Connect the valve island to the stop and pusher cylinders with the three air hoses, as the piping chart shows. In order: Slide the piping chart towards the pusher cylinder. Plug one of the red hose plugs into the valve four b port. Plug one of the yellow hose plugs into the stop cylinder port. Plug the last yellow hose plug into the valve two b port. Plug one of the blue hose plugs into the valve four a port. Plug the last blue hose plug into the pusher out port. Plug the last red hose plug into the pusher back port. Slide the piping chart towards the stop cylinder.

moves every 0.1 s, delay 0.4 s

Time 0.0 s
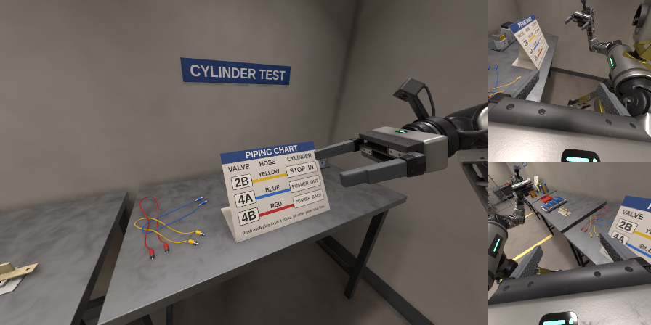C522 R538528318406532506508506599110e616568279 L424525273590528533536496407110e381568212 E490522

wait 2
L500500501
L500500502499500500500
L501500504499500499500e500501505
L502500505498500499500e500502509
L502500506498500499500e500502510
L502500508497500499500e500502511
L503501510497500499500e501502513
L505500511496500499500e501502516
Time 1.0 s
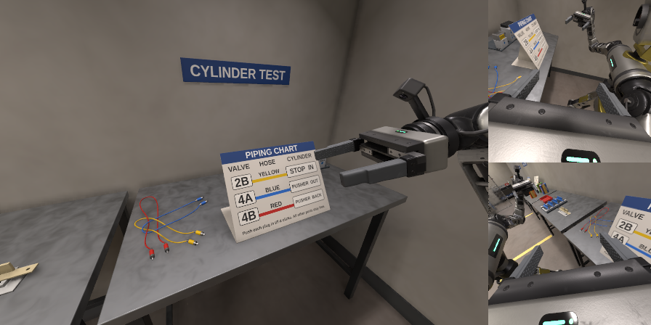C522 R538528318406532506508506599110e616568279 L424525274590528533535494407110e381567212 E490522

L506500512496501499500e500500517
L507499513495501500500e499497518
L508499514495500501500e500497520
L510498515495500501500e501497522
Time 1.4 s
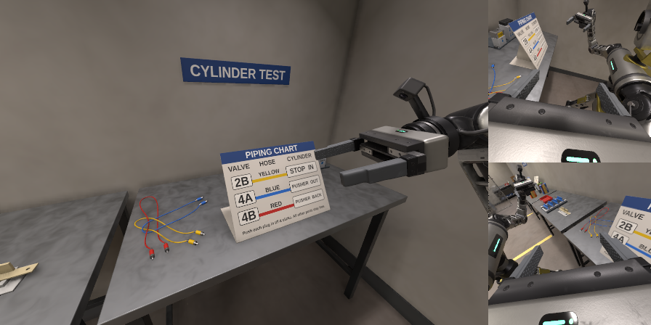C522 R538528318406532506508506599110e616568279 L425526277591528531535490407110e381568217 E490522

L511498516494501501500e501495523
L513497516494501502500e501492524
L515497517494500504500e501489524
L516497517494499505500e501486523
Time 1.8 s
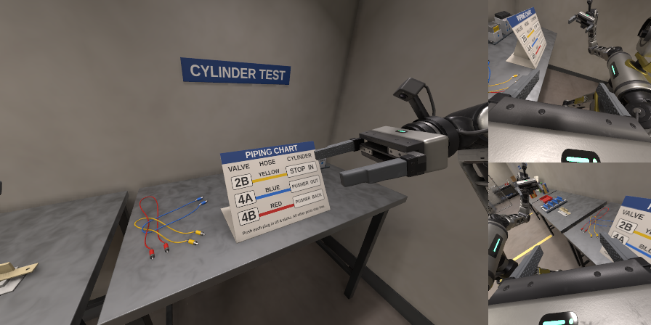C522 R538528318406532506508506599110e616568279 L428525282591530528534484407110e380567225 E490522

L516496517494499506500e502484525
L517495516494499506500e502483523
L518495516494498507500e502478522
L518495516494497509500e502476520
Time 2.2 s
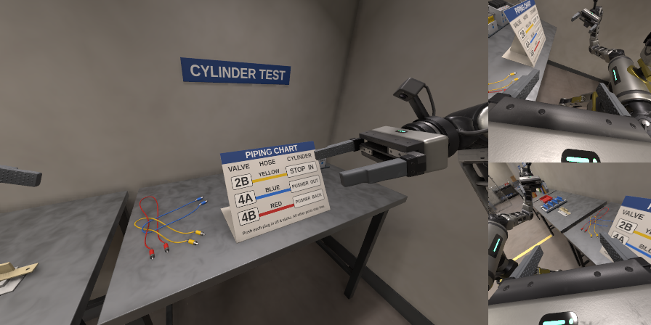C522 R538528318406532506508506599110e616568279 L434524290590536524534476409110e381564235 E490522

L517495515495496510500e503475519
L516495515496495510500e504475517
L514496514496494510500e503472513
L513496513496493511500e503470511
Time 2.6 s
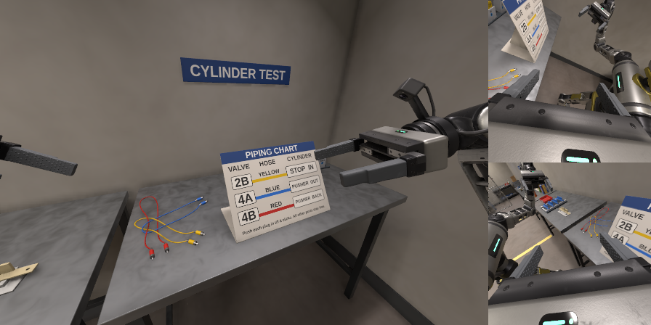C522 R538528318406532506508506599110e616568279 L440523296587545522537471412110e381556246 E490522

L510495513497492512500e505469509
L508494512498491511500e506470509
L506495512499490511500e505472505
L503495511499490511500e505470502
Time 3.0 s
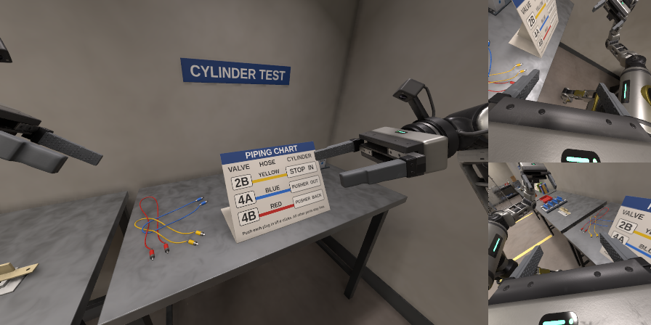C522 R538528318406532506508506599110e616568279 L448521304576560523548471417110e383544253 E490522

L501495510500490510500e505472500
L500494509501490509500e505474499
L498493509501489509500e505475497
L496493508501490508500e505477496
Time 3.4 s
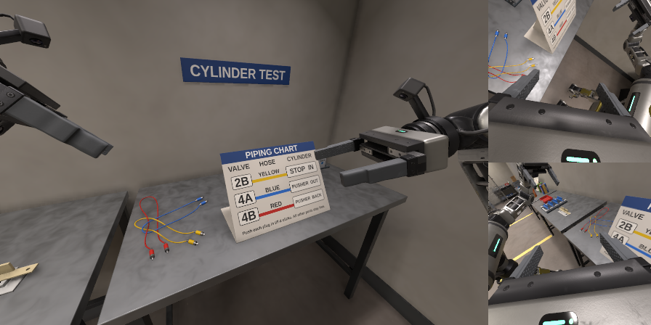C522 R538528318406532506508506599110e616568279 L452519309561573529563477426110e385531257 E490522

L495494507501491507500e505480496
L495494506501491506500e504482496
L495494505502492505500e504485496
L495494503502494505500e503487495
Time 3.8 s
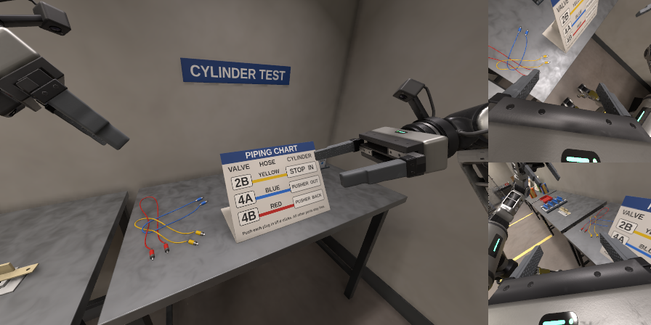C522 R538528318406532506508506599110e616568279 L452516313545581537576487436110e387520257 E490522

L495496503501495504500e503489496
L497496502501496502500
L498498501501497501500
hold
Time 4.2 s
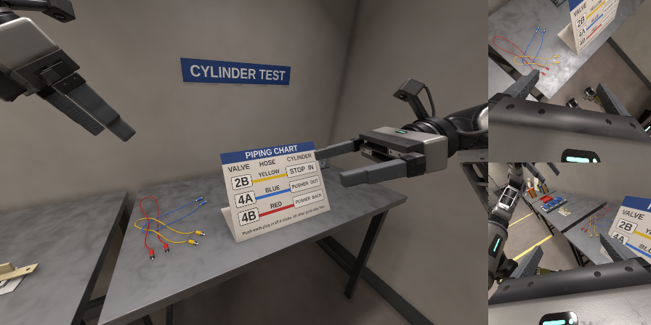C522 R538528318406532506508506599110e616568279 L449513316532584543585495447110e389512255 E490522

L500500500
hold
hold
B500500498
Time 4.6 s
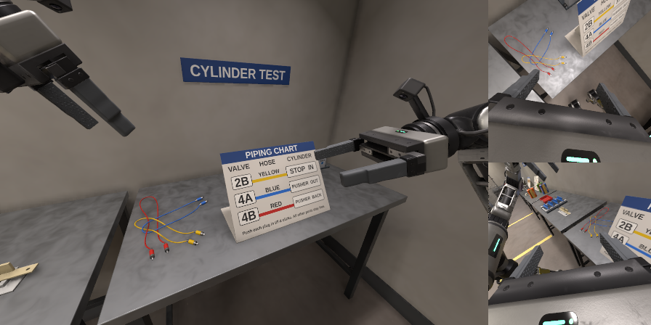C522 R538528318406532506508506599110e616568279 L448512317526585547588500452110e390509254 E490522

B500500491
B500500481
B500500471
R501500500 L501500501 B500500462
B500500454
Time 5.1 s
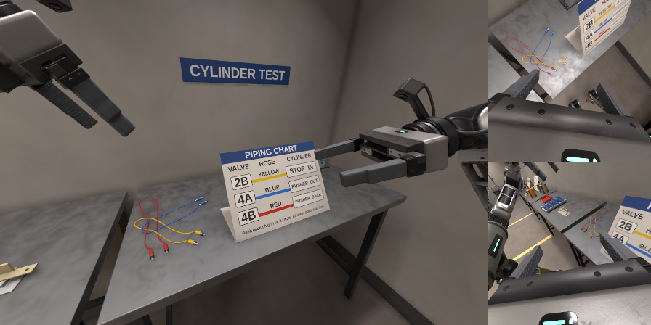C522 R538528318406532506508506599110e616568280 L448512317526585547588500452110e390509254 E490522

B500500446
R501500500 L501500500 B500500438
B500500432
B500500427
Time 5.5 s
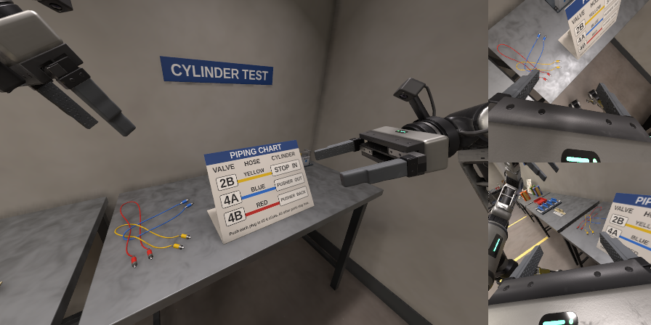C522 R538528318406532506508506599110e616568279 L448512317526585547588500452110e390509254 E490522

B500500423
B500500420
B500500419
R500500499 B500500418
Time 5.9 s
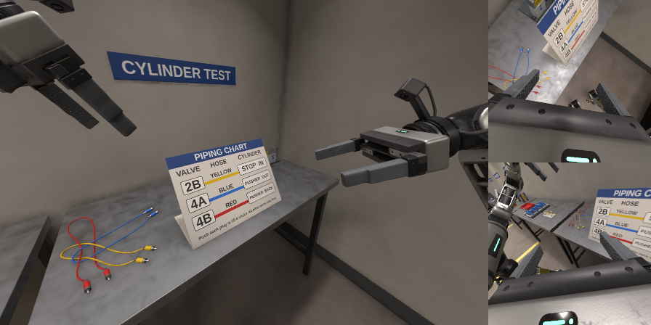C522 R539528318406532506508506599110e614568282 L448512317526585547588500452110e389509251 E490522

B500500419
B500500421
B500500425
L500500500 B500500429
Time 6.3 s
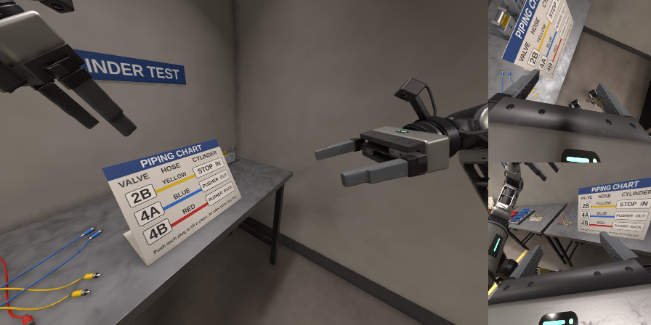C522 R539528318406532506508506599110e616568279 L448512317526585547588500452110e390509254 E490522

B500500435
B500500442
B500500449
B500500457
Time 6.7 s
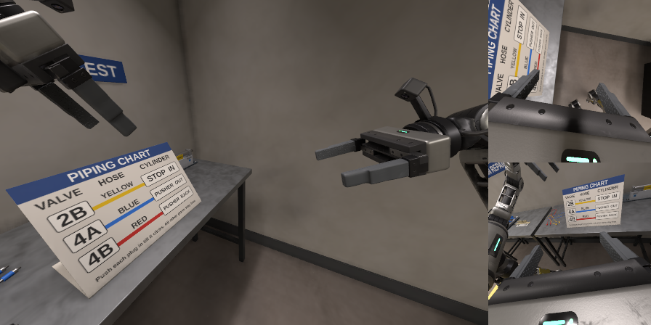C522 R539528317406532506508506599110e614568282 L448512317526585547588500452110e389509251 E490522

R499500501 L499500499 B500500466
B500500476
B500500486
R499500500 L499500500 B501500495
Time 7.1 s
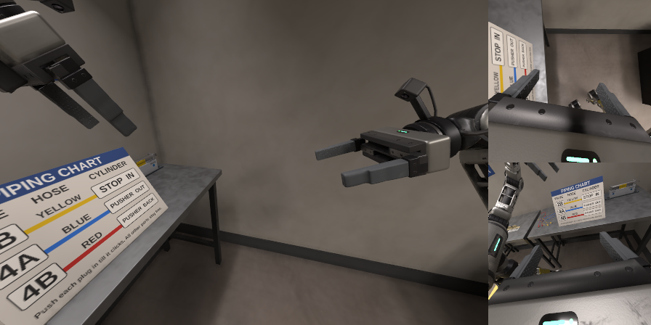C522 R539528317406532506508506599110e615568281 L448512317525585547588500452110e390509252 E490522

B507500500
B516500501
B526500500
B536500499
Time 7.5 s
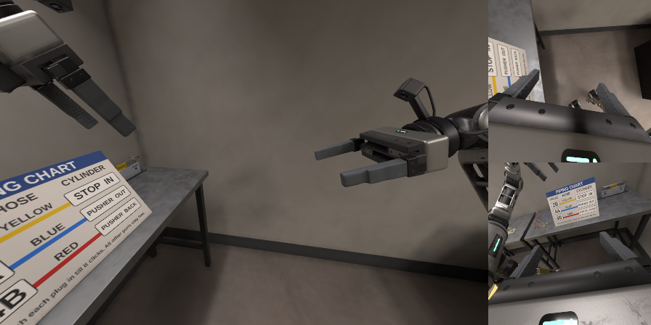C522 R539528318406532506508506599110e616568279 L448512317525585547588500452110e390509254 E490522

B545500500
B552500500
B558500500
B563500500
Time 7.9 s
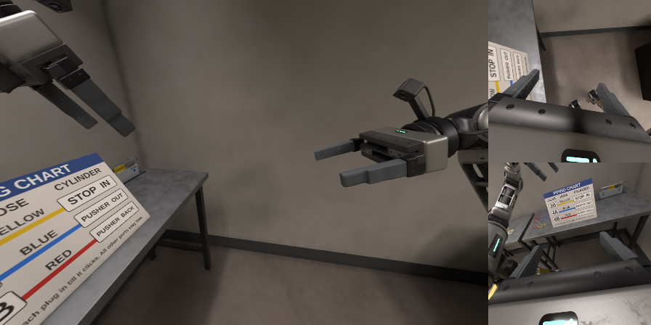C522 R538528318406532506508506599110e616568278 L448512317525585547588500452110e390509252 E490522

B567500500
B569500500
B569500500
B567500500
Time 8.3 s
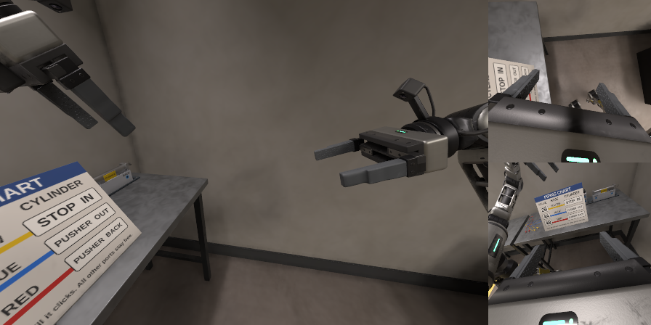C522 R538528318406532506508506599110e616568276 L448512317525585547588500452110e391509251 E490522

B564500500
B560500500
B555500500
B549500500
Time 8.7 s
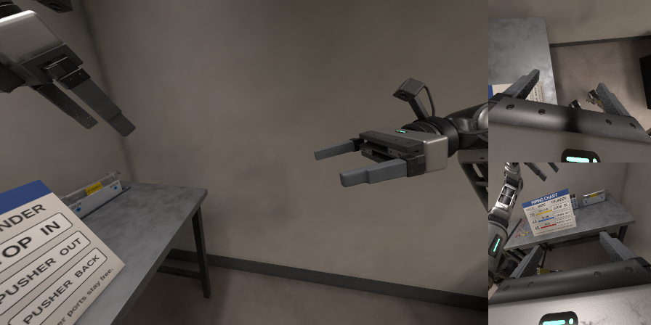C522 R538528318406532506508506599110e616568275 L448512317526585547588500452110e391509250 E490522

B540500500
B531500499
B521500499
B512500500
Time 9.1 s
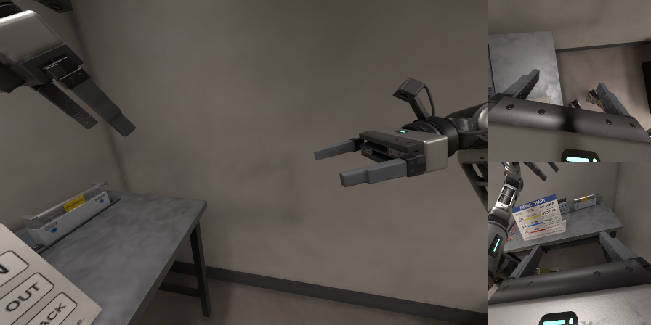C522 R538528318406532506508506599110e616568279 L448512317526585547588500452110e390509254 E490522

B504500503
B501500508
B503500517
B506500526
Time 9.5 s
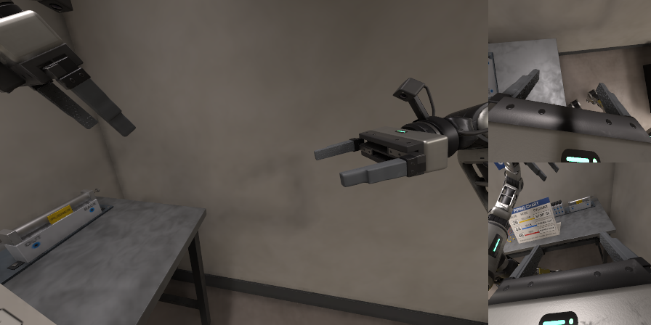C522 R538528318406532506508506599110e616568279 L448512317526585547588500452110e390509254 E490522

L499501501 B508500535
R499500500 L499500500 B509500543
L499500499 B511500551
R499500500 B512501558
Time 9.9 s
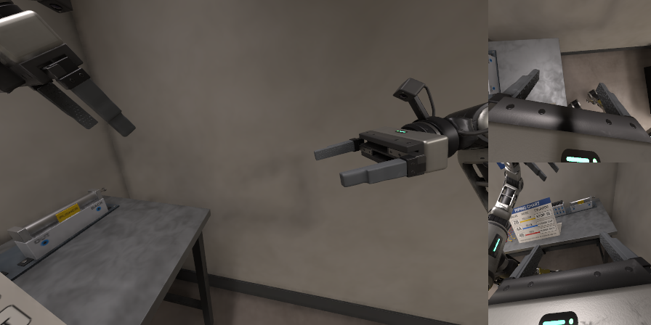C522 R538528318406532506508506599110e616568278 L448512317525585547588500452110e390509255 E490522

R499500501 L499500500 B513501564
B514501570
B516501575
B517501578
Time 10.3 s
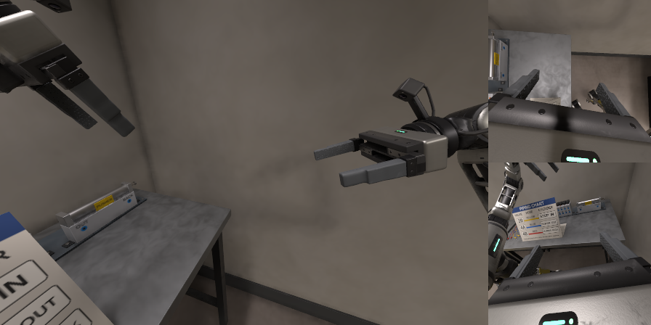C522 R538528318406532506508506599110e617568276 L448512317525585547588500452110e391509256 E490522

B517501580
B516501582
B517502583
B517502583
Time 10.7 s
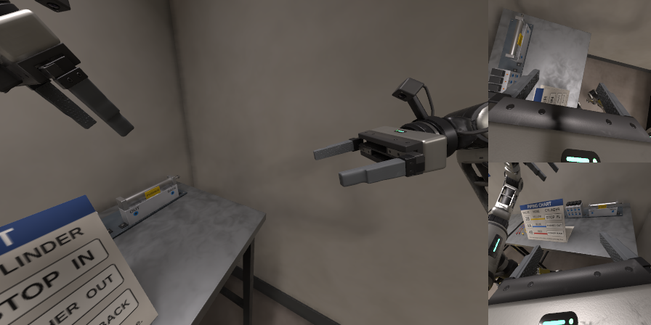C522 R538528318406532506508506599110e617568275 L448512317526585547588500452110e391509256 E490522

B517501581
B516501578
B515501575
B514501571
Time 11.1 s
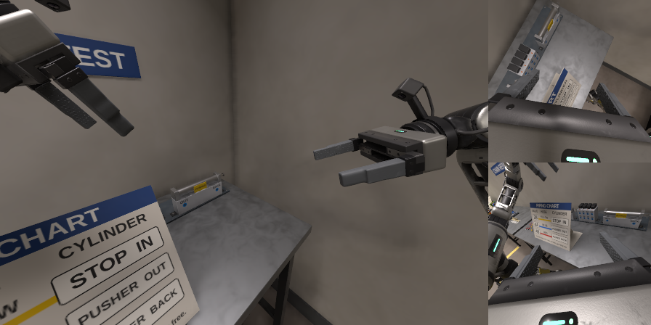C522 R538528318406532506508506599110e618568275 L448512317526585547588500452110e391509256 E490522

B513501566
B512501559
B511500552
B510500545
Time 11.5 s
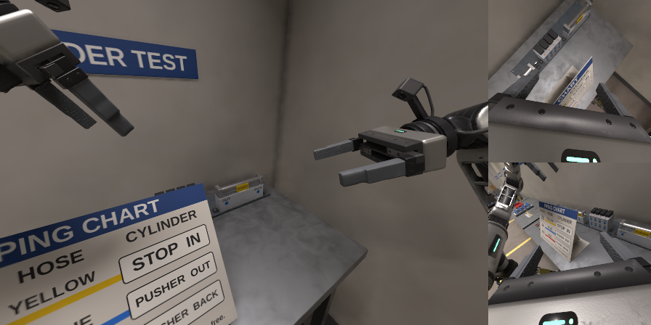C522 R538528318406532506508506599110e617568276 L448512317526585547588500452110e391509256 E490522

B508500537
B506500529
R501500499 L501500500 B504500520
B502500510
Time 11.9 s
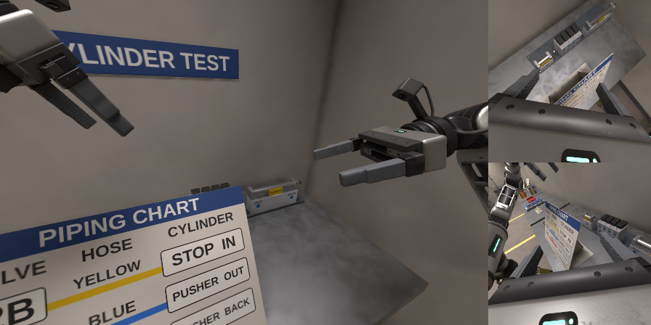C522 R538528318406532506508506599110e617568277 L448512317526585547588500452110e391509255 E490522

hold
hold
E501502
E511519
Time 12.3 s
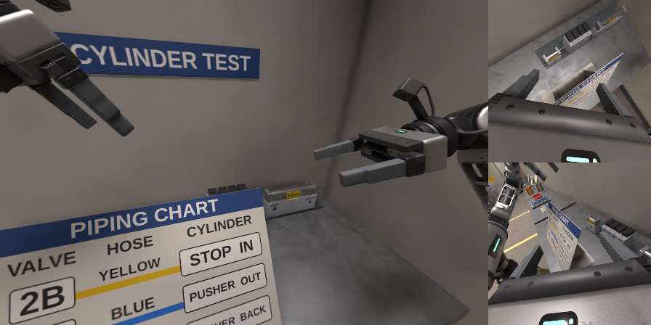C522 R538528318406532506508506599110e616568279 L448512317526585547588500452110e390509254 E490522

E529548
E548580
E560600
E560600
